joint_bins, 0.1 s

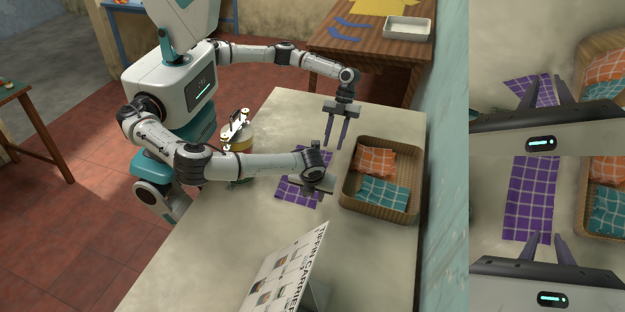R joints 99 30 -111 71 -57 62 -57, 573 -108 41, 2 40 -91, 100 -3 0, 40. L joints 80 35 -79 61 107 -80 106, 583 170 37, -3 -48 -88, 99 -11 2, 40. Torso joints 285. Base. Camera 661 -837 855, -33 67 -66, 92 39 -6

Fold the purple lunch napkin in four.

130 132 130 131 130 129 129 79 131 127 128 128 127 124 118 80 128 128 128 128
